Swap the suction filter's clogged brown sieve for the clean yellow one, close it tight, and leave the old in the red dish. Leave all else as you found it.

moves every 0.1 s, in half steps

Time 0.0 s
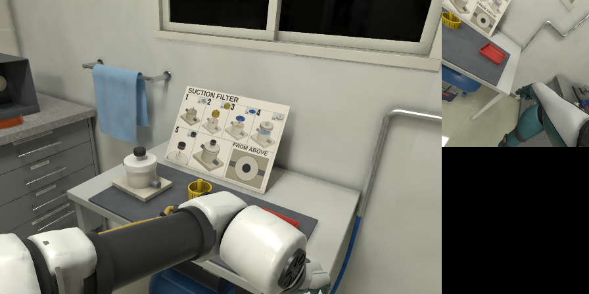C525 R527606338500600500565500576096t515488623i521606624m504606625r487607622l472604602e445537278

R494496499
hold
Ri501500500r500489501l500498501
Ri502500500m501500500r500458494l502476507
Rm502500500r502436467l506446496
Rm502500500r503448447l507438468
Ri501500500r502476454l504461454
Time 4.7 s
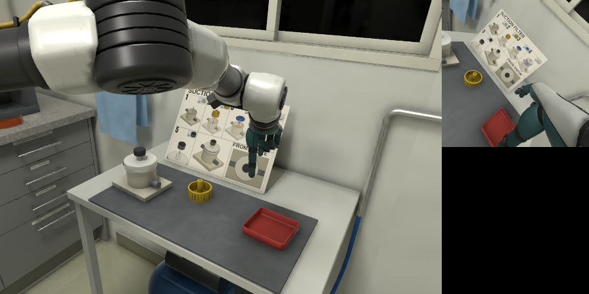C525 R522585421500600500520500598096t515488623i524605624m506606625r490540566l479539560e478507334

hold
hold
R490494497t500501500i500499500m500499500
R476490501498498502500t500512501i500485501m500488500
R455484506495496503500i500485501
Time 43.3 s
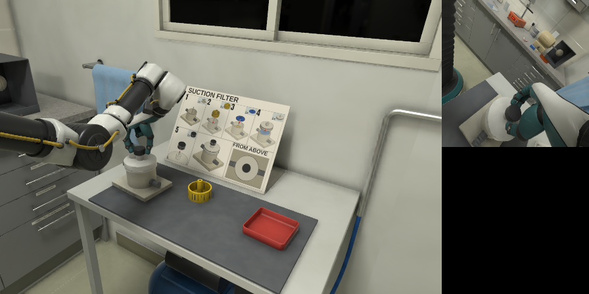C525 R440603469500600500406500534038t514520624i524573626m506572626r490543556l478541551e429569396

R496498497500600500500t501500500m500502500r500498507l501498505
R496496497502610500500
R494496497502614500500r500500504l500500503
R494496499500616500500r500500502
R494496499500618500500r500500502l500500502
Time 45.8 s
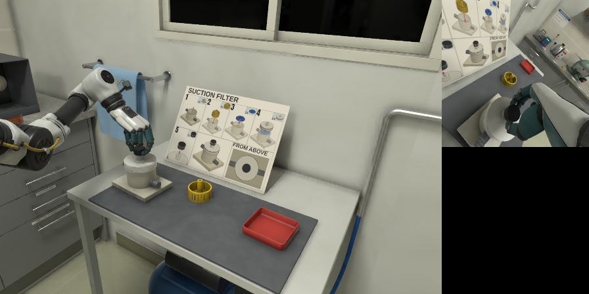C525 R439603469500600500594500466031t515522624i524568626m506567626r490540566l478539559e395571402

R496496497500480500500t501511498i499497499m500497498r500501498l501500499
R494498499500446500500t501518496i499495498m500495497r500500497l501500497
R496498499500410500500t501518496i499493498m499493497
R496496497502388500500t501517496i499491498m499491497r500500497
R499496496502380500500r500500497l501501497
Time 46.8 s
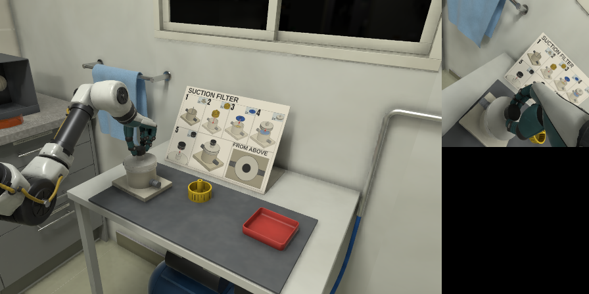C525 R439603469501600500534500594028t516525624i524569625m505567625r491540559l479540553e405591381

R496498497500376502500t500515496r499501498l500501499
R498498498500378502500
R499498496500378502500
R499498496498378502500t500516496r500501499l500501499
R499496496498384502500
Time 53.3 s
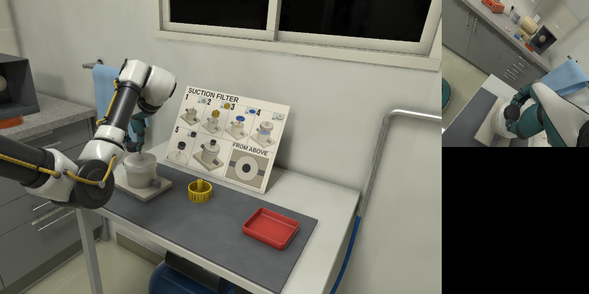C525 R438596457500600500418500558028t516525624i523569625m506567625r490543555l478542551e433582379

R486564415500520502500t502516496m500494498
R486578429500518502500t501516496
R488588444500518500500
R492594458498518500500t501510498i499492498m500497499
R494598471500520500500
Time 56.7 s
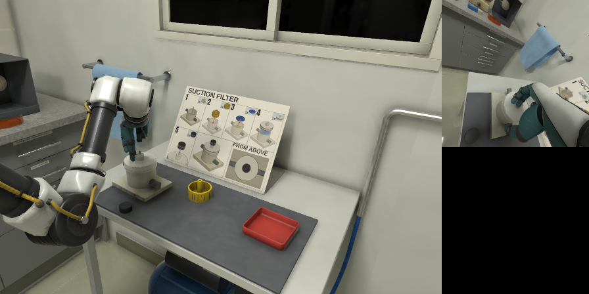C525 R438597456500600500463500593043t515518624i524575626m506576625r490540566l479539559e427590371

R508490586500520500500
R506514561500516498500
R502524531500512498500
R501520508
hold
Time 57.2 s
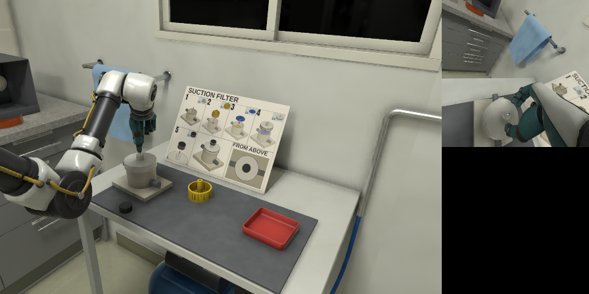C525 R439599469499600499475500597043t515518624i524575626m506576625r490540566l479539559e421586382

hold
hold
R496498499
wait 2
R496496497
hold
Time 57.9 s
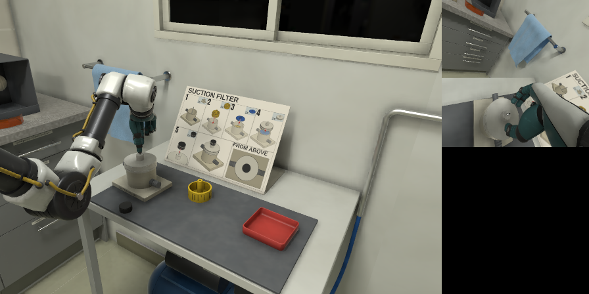C525 R439599469500600500475500597043t515518624i524575626m506576625r490540566l479539559e420587382

hold
hold
R498514500t500505500i500495500m500495500
R498532500
R496544497t500501500i500499500m500499500
R496540497t500505499i499497499m500498499
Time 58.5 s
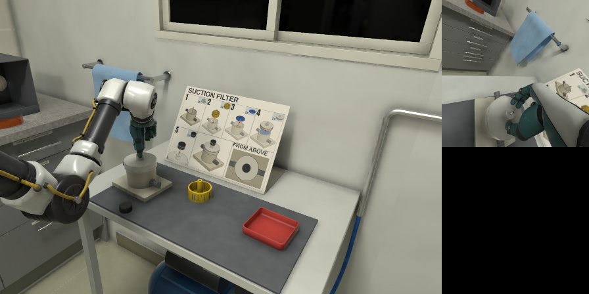C525 R439605469500600500475500597035t515521624i524571626m506572625r490540566l479539559e420588380

R498524498t500499500i500499500m500500501
Rt501505499i500496499m500497499r500500499
Rt501510498i500494499m500495499r500500497l500500498
Rt500500501i500501500m500499500r500500501l500500501
Rm500501501r500500501l500500501
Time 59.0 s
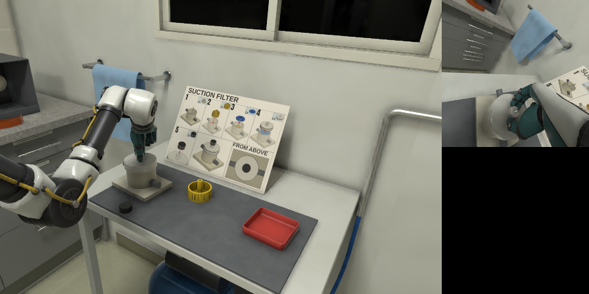C525 R439608469500600500475500597024t516529623i524567625m506568624r490540564l479539558e419589379

Rt499494501
hold
hold
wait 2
Rt500505500i500495500m500495500
hold
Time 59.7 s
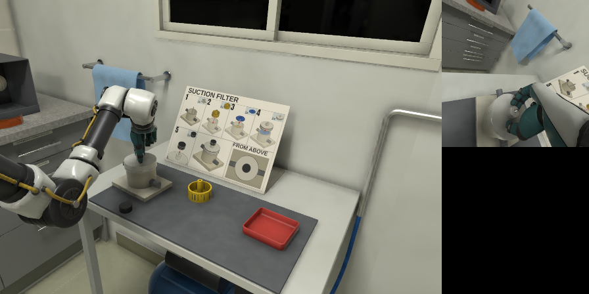C525 R439608469500600500475500597029t515525624i524569625m506568625r490540566l479539560e419589379

Ri500495500m500495500
Rt500504500i500495500m500495500
Rt500503500i500495500m500495500
Rt500503500i500495500m500495500
Rt500504500i499500500m500500499
Rt500502499i499498499m500498499
Rt501507498i499495498m500496498r500500499l500500498
R498496498t501511497i499492498m500492498r500500497l501500497
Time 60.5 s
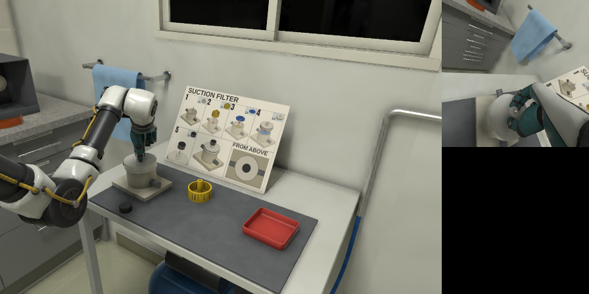C525 R439608469500600500475500597018t515530624i524563625m506563625r490540566l478539559e419589379

R498492498t501513497i499492498m499492497
R498476498i499492498r500500497l501501497
R498458498t501512496r500500497
R498438498m500493497l501501498
R496426497r500500497l500500498
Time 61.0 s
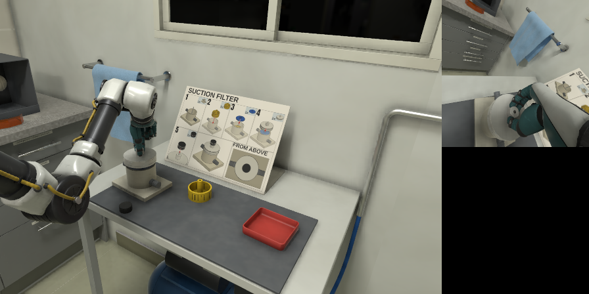C525 R439604469500600500475500597016t515532624i524563626m506562625r490540561l479540555e420588380

R499418496500504500500
R501416490500508500500r500500497l500500498
R514414472500514500500
R529420452500516500500
R544452427500518500500r500501498l500501499
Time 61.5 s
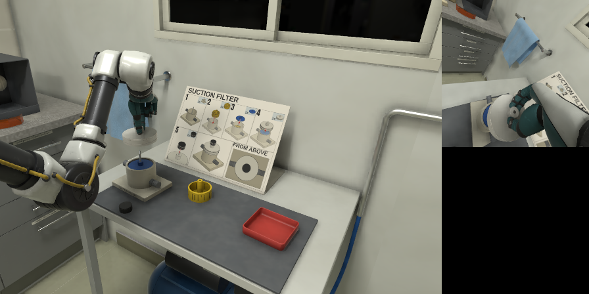C525 R443582464500600500483500599016t515531624i524562625m506561625r491540558l479540553e426583383

R552494414500520500500
R550532414498520500500
R543558423498518500500r499501499l500501499
R535578436500518500500
R527588449500518500500
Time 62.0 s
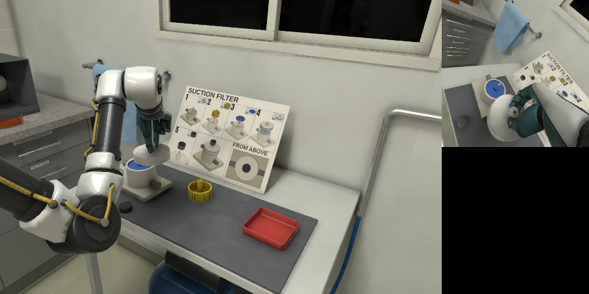C525 R455591445500600500500500600016t515531624i524562625m506561625r490541556l478542551e442588357

R522598461500518500500m500494498r500502499
R516604470500520500500
R511606477500520500500
R506602485500518500500
R501584492500514500500
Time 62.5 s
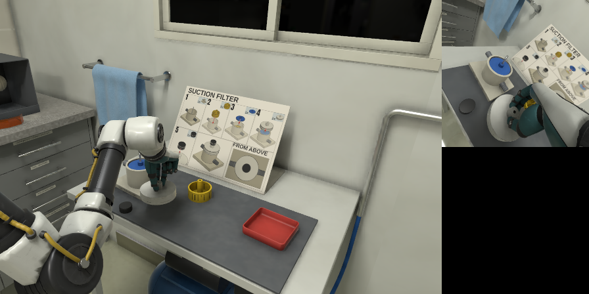C525 R459617438499600500516500599016t515531624i524562625m506561625r490543555l478542551e438594341

R499566496500510498500
R498544500
R498528500
R498510500500500500500
hold
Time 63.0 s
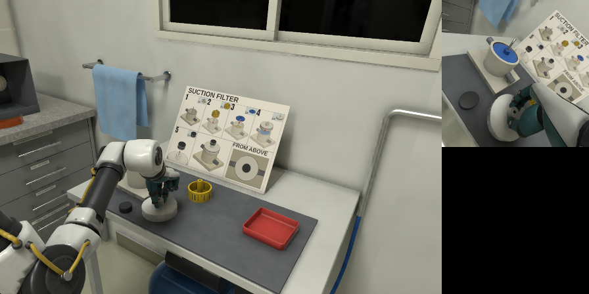C525 R459628438500600500520500598016t515531624i524562625m506561625r490543555l478542551e433597339

hold
Rt500509497i499494498m500496498
R498496500500498500500t500503499i500498499m500498499
R498496500500496500500t500499500i500501500m500501500
R498492502t500497500i500504500m500504500
R498476502t500496500i500506500m500505500
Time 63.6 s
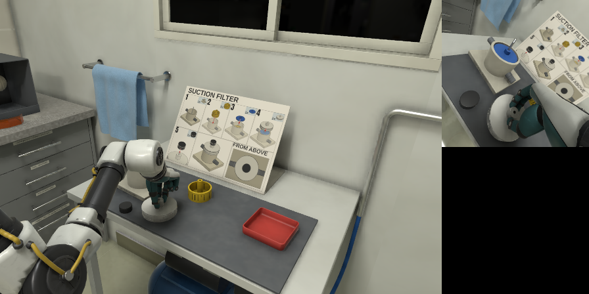C525 R459628438500600500518500598019t515529624i524564625m506563625r490543555l478542551e433597339

R495452503t500492500i500508500m500510500r500498504l500498504
R488426514t500494500i500506500m500507500r500499503l500499503
R478408529t500497500i500503500m500504500r500498507l501498506
R467404552r500499504
R456410567500502500500l500500503
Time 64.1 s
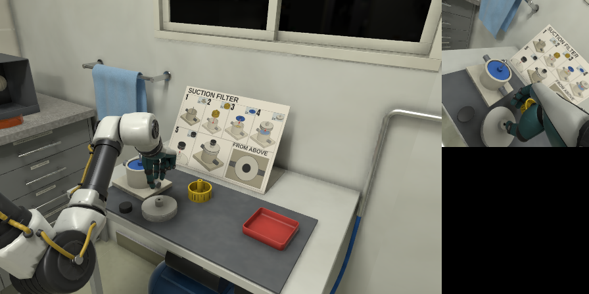C525 R456611443500600500518500598034t515522624i524571625m506571625r490541562l479539557e433595349

R446420581r500500502l500500502
R442430587r500500502l500500502
R439448588
R442466583r500500502
R457494563500502498500
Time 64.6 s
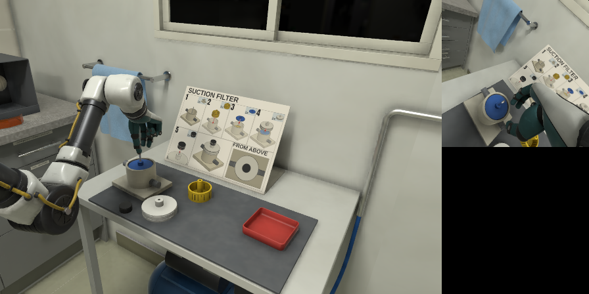C525 R443596464499600500519500598034t515522624i524571625m506571625r490541564l478539559e414591378

R472514539
R488516514r500500501
R496506501500500500500
hold
hold
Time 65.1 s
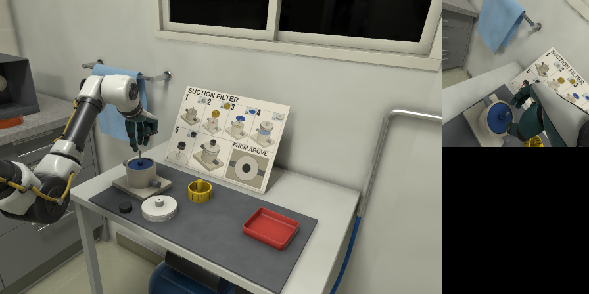C525 R439599469500600500520500598034t515522624i524571625m506571625r490541566l478539559e409589382

R496496499
hold
R496498499t500504501i500495500m500495500
R496514499
R496532499
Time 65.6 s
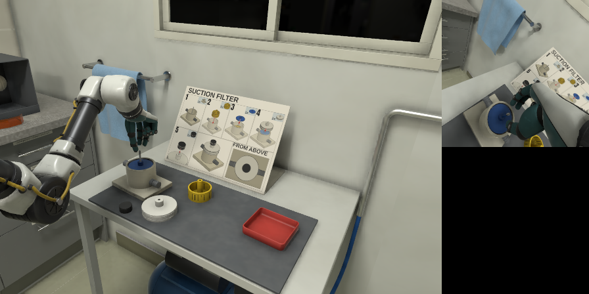C525 R439600469500600500520500598028t515525625i524568625m506567625r490541566l478539559e409590382

R496546497t500503500
R498550498t501508498i499496499m500496499r500500499l501500499
R498550498t500502500i500499500m500499500r500499500l501500500
R498540500
R496524499i500502501m500502501r500500501l500500501
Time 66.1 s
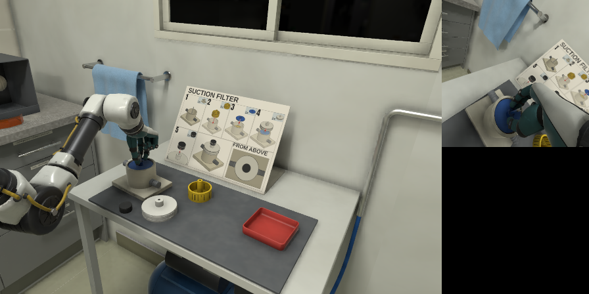C525 R439612469500600500520500598020t515529624i524565625m506565625r490540566l479539559e408593377

Rm500501500
hold
R498496498
hold
Rt500506499i500494499m500495500
hold
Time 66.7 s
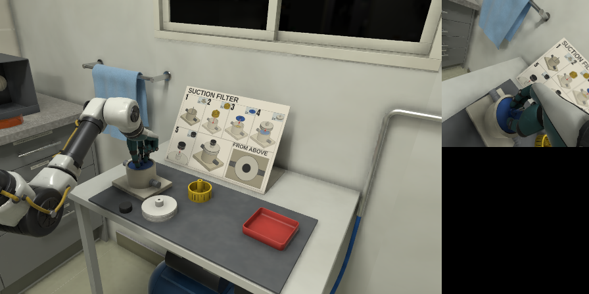C525 R439614469500600500520500598018t515531624i524563625m506563625r490540566l479539560e408593377

Rt500506500i500494500
Rt500504500i500496500m500495500
Rt500498500i500496500m500495500
Rt500501500i500499500m500499500
Rt501506498i499498499m500499498r500500499l500500499
Rt501512497i499496499m500497498r500500497l500500497
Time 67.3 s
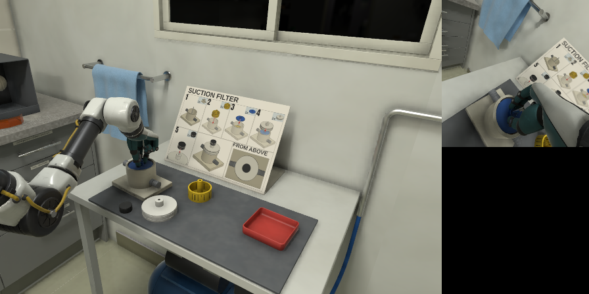C525 R439613469500600500520500598012t515533625i524559626m506560625r490540566l479539560e408593377

Ri499495498
Rr500500497l501500497
R498486500i499494498m499495498r500500497l501501498
R498470500r500500497l501501498
R498448500r500500497l500500498
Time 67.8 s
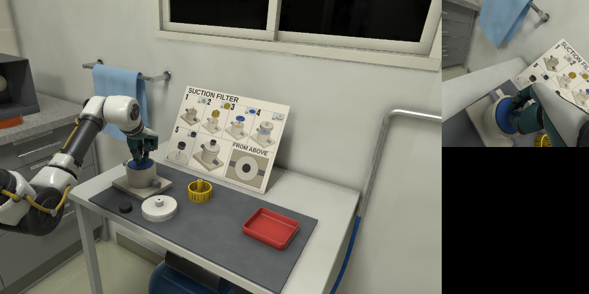C525 R439611469500600500520500598009t515535624i524559625m506560625r490540562l479540555e408593378

R496434497t501510497r500500497l500500498
R498424498500502500500l500500498
R500418500500506500500r500501497l500501498
R517426508500512500500i499494498m500495498l500501498
R546442520500516500500t501511497
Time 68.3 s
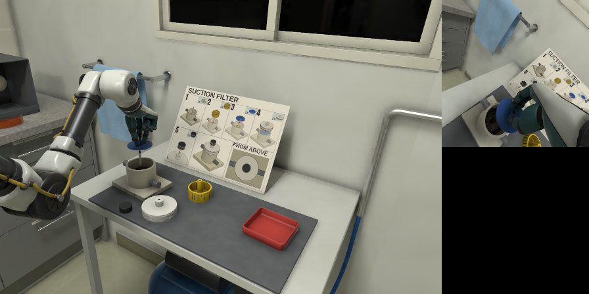C525 R440594470500600500524500597009t515535624i524559625m506559625r491541558l479541552e409588384

R569476530500520500500r499501499l500501499
R580518535500522500500
R576556533500524500500
R569576530500524498500r500501499
R557588526500524498500
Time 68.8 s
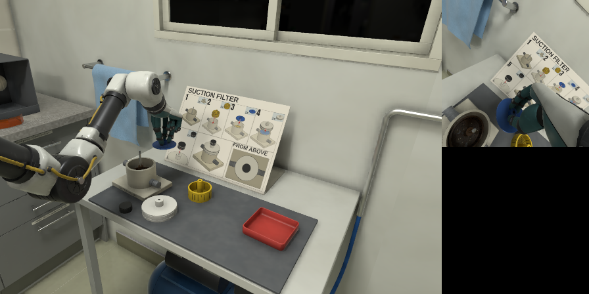C525 R457598477499600499539501592009t515535624i524559625m506559625r490542557l478542551e419581389

R549594523502522498500
R542598518502522498500
R533600513502522498500
R519592509500520498500
R508574503500514498500
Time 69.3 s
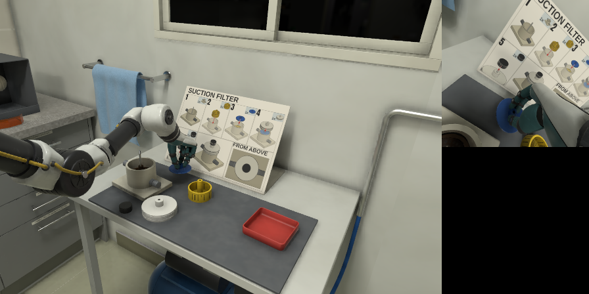C525 R469624483499600499557501582009t515535624i524559625m506559625r490542556l478542551e420579391

R500552500502508498500
R496536497502504498500
R496520497
hold
hold
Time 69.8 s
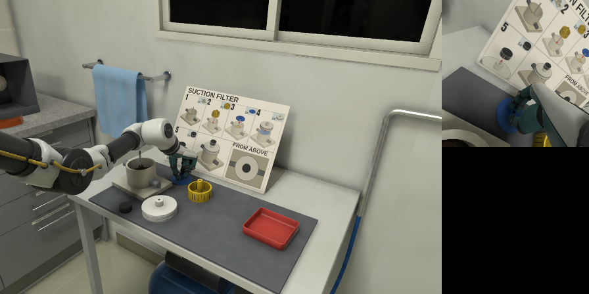C525 R469633483500600500561500580009t515535624i524559625m506559625r490542556l478542551e419579392

hold
Rt501508498i499495499m500497499
R496496497500498500500t500503499i500498499m500499499
Rt500499500i500501500m500501500
R498492498500496500500t500497500i500503500m500503500
R498476498t500496500i500505500m500504500
R496452497500496500500
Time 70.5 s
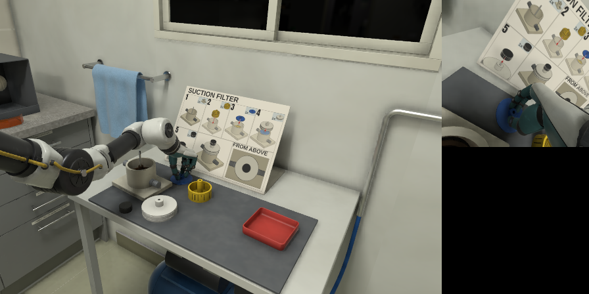C525 R469632483500600500559500581015t515532624i524562625m506562625r490542556l478542551e419579391

R485424492500488500500t500497500r500499502l500499501
R472404486500480500500r500499504l501498503
R453396477500474500500l500499503
R438400469500472500500r500499507l500499505
R422406465500470500500r500499505l500499504
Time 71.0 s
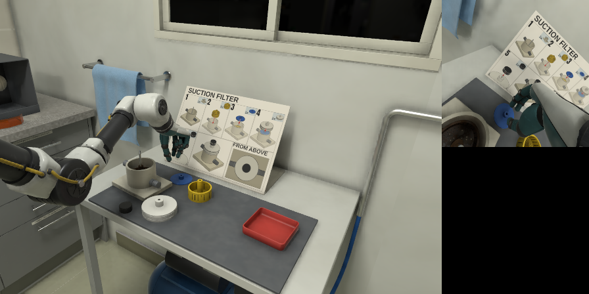C525 R461611479500600501545499589020t515529624i524565625m506564625r490541561l478540555e419583387

R414418462498470500500r500499505l500500503
R411432459498470502500l500500502
R411448459498472502500
R430480468498478502500
R454506480498486500500l501500501
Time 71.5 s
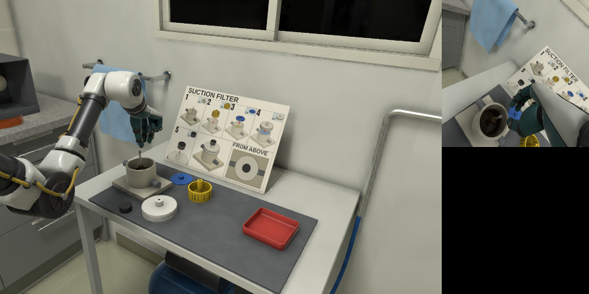C525 R442597470500600500523499597020t515529624i524565625m506564625r490540566l478540558e410588383

R479514489500492500500
hold
Rl500499501
hold
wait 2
R496496499
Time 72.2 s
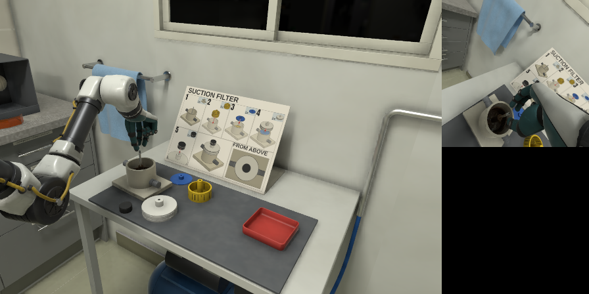C525 R439599469500600500520500598020t515529624i524565625m506564625r490540566l478539560e409590382

R494498499
hold
hold
R498496498
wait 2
R498512498
R500528498
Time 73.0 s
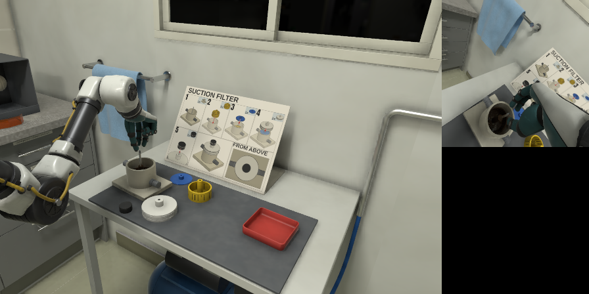C525 R439600469500600501520499598020t515529624i524565625m506564625r490540566l478539560e408590381

R498542498
R498546500500500500500
R496552497
R498552498
R498546498
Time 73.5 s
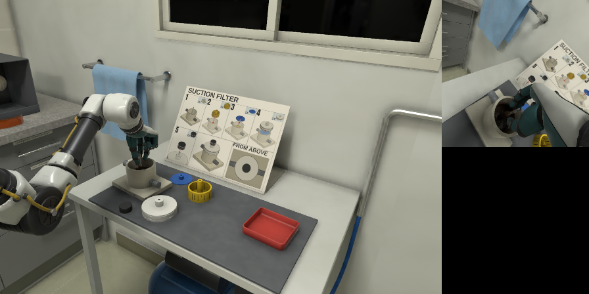C525 R439612469500600500520500598020t515529624i524565625m506564625r490540566l478539560e408593377

R498536498
R496520499
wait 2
R498496498
hold
Rt500505500i500495500m500496500
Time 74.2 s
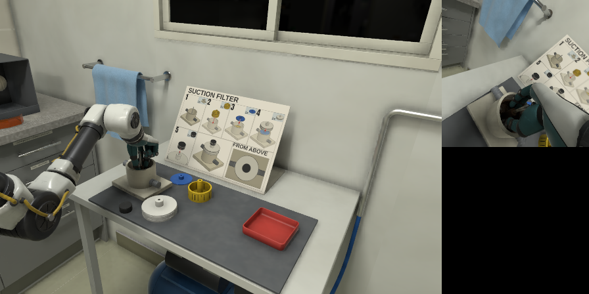C525 R439618469500600500520500598020t515529624i524565625m506564625r490540566l478539560e407594375

hold
Rt500505500i499495500m500496500
Rt500505500i499494500m500496500
Rt500505500i500494500m500496500
Rt501500500i500499500m500495500
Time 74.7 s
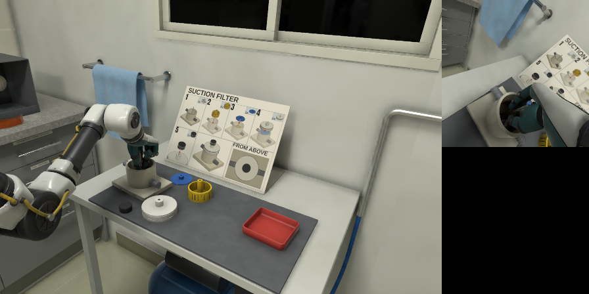C525 R439618469500600500520500598009t515535625i524558626m506559625r490540566l478539560e407594375

Rt501505498i499497498m500499499l500500499
Rt501510497i498496498m500497498r500501498l501500498
Rt501511497i499495498r500500497l501500497
Ri499494498
R498486500t501509497m500496498r500500497l501500497
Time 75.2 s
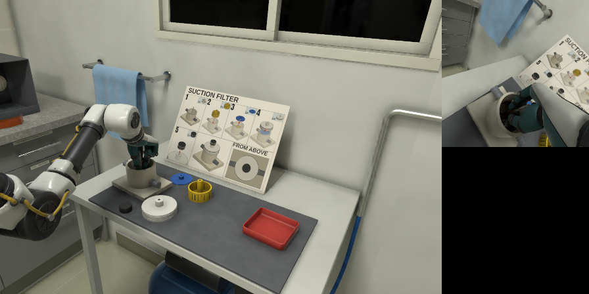C525 R439618469500600500520500598007t515536624i524558626m506558625r490540563l479539557e407594375

R498466500r500500497
R498442500l501501497
R496426497r500500497
R496418497l500500498
R498418498r500501497l500500498
